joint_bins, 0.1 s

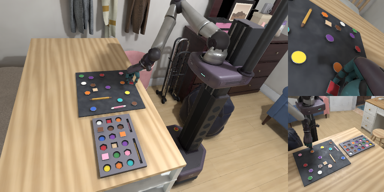R joints 72 74 52 120 34 -44 -79, 469 -160 925, 0 0 -100, 94 -34 0, 13, tips 15 27 124, 15 65 126, 7 44 68, -10 40 61, -21 40 55. Torso joints 851. Base. Camera 788 699 1591, -34 -69 -64, -93 33 14

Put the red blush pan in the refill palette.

125 126 131 128 132 129 126 0 128 128 128 128 128 128 128 128 127 128 128 128 128 129 127 128 128 128 128
